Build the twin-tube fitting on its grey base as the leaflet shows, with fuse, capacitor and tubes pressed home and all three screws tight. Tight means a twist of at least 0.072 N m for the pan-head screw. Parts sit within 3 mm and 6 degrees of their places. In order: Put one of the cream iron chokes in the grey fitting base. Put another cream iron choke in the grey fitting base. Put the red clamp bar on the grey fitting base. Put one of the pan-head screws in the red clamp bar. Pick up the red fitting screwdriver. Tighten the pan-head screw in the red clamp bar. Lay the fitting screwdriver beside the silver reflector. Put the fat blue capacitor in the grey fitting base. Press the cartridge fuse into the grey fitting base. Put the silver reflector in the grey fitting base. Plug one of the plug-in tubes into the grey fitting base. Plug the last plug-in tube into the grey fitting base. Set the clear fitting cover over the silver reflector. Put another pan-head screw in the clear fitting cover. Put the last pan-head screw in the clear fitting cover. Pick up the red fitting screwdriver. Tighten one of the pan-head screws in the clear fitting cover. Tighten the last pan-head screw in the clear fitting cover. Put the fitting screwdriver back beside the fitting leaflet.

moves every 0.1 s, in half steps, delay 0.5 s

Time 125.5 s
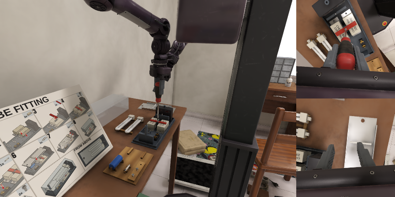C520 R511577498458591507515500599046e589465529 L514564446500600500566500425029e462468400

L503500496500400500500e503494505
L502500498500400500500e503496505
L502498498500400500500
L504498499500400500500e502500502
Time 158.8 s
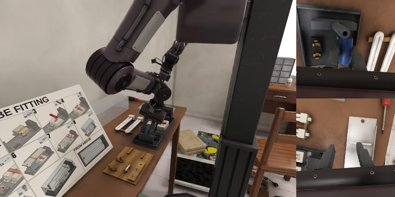C520 R511577498458590507515500599044e589465529 L498607426469595507413469538024e477519353

hold
L500502498
L500496498
hold
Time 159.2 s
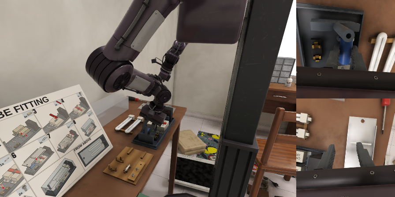C520 R511577498458590507515500599044e589465529 L498608426469595507413468538024e477518355

hold
hold
L500496498502500498515
L500496498502500498510
L500496498500500500500
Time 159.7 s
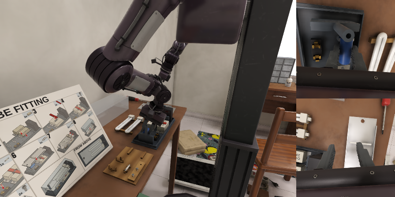C520 R511577498458590507515500599044e589465529 L498608426469595507413469538024e477519354

hold
hold
L503500496
hold
hold
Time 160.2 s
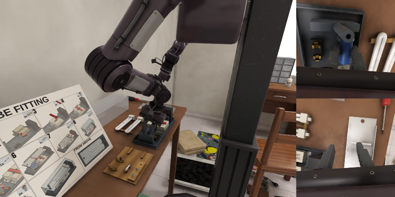C520 R511577498458590507515500599044e590465529 L498608426469595507413469538029e477518354

L508470493498500500500
L512446490496500499500
L510462492e521514496
L503488495e489494532
Le471480549
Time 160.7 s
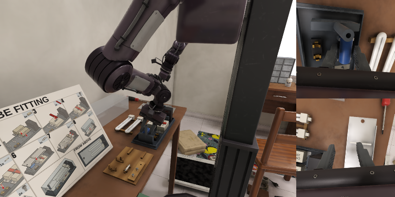C520 R511577498458590507515500599044e589465529 L498608426469595507413469538034e477518354

Le466472554
Le466468556
L501498496e465462560
Le466456564
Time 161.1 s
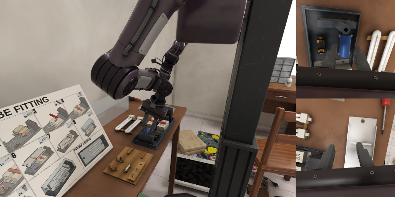C520 R511576498458590507515500599044e590465529 L500601425470595506413470539034e479520353

Le470450567
Le475446570
Le481442572
L502480492495498497492e487446563
